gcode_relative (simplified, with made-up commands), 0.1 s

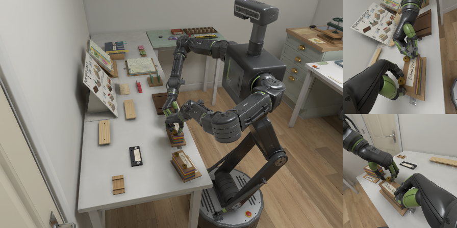R 371 -63 79, -30 65 -70, 90 43 2, 0, tips 16 41 124, 23 50 125, 5 45 121, -10 41 61, -21 40 55. L 397 32 80, 1 2 -100, -62 78 1, 29, tips 12 -23 125, 24 -66 125, 7 -67 125, -10 -40 66, -21 -40 59. Base. Camera 636 999 927, -18 -78 -60, -98 21 1

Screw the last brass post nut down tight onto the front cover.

T2 G91 G1 X0.5 Y0.0 Z0.5 A-0.1 B-0.2 C11.2 S25.5
T2 M100 (thumb) 0.8 -0.9 -0.8
